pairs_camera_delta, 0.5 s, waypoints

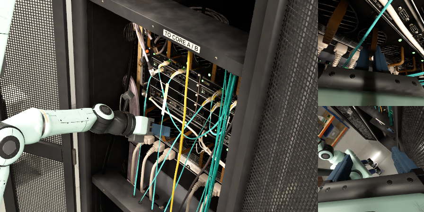R 84 317 780, -32 18 93, 94 21 28, 94. L 14 77 1339, 79 19 58, 60 -6 -79, 14. Camera 828, 6 -84 -54

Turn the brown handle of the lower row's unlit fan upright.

R: position x=+0 y=+0 z=+0 | L: position x=+1 y=+1 z=+0 rotation rx=+15.8 ry=-7.1 rz=+12.4 grip=-14
